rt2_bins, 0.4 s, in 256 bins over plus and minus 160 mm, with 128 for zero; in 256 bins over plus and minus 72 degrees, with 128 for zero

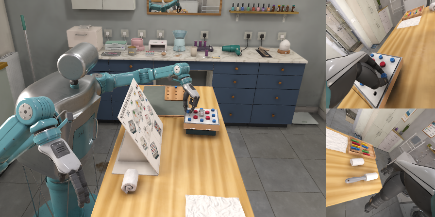R 465 -553 1073, 0 0 -100, 87 -50 0, 96, tips 15 -12 123, 21 106 124, 4 106 125. L 626 274 927, -11 -24 -97, -91 41 0, 5, tips 15 -32 124, 16 -60 126, 7 -44 63. Base. Camera 836 -1047 1588, -23 87 -44, 97 26 1

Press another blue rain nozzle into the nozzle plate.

0 128 128 128 128 128 128 0 128 128 128 128 128 128 128 128 128 128 128 125 128 128 128 255 128 128 128 128 128 128 128 128 128 128 128 128
